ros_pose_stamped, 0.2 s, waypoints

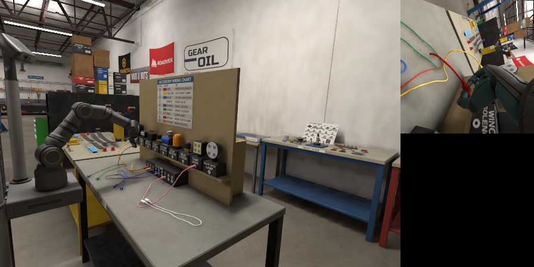R 567 196 1046, 38 8 -92, 2 99 10, 3, tips 16 27 90, 15 49 91, 5 38 52. Base. Camera -20 -1224 1383, 63 76 -15, 77 -64 4
pose: {position: {x: 0.5674, y: 0.1959, z: 1.0456}, orientation: {x: 0.021, y: 0.980, z: 0.047, w: 0.192}}
gripper: {position: 0.0034}
thumb: {thumb_x: 0.0159, thumb_y: 0.0271, thumb_z: 0.0898}
index: {index_x: 0.0154, index_y: 0.0485, index_z: 0.0913}
middle: {middle_x: 0.0052, middle_y: 0.0378, middle_z: 0.0522}
base: {forward: 0.0000, left: 0.0000, turn_left: 0.000}

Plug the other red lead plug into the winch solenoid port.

pose: {position: {x: 0.5845, y: 0.1840, z: 1.0402}, orientation: {x: -0.008, y: 0.982, z: 0.055, w: 0.179}}
gripper: {position: 0.0000}
thumb: {thumb_x: 0.0172, thumb_y: 0.0371, thumb_z: 0.0857}
index: {index_x: 0.0171, index_y: 0.0386, index_z: 0.0856}
middle: {middle_x: 0.0052, middle_y: 0.0378, middle_z: 0.0521}
base: {forward: 0.0000, left: -0.0002, turn_left: 0.000}
